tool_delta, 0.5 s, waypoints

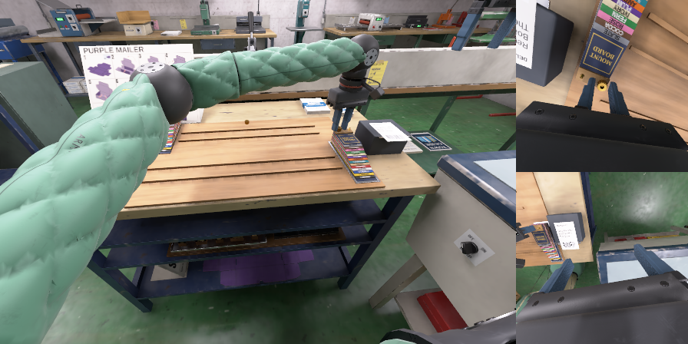R 561 92 607, 0 100 0, 97 0 24, 110. L 267 321 603, 0 100 0, -96 0 -29, 25. Camera 400, 0 65 76, 100 1 0

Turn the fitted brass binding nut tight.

R500500500500500500500 L499500500500500383500
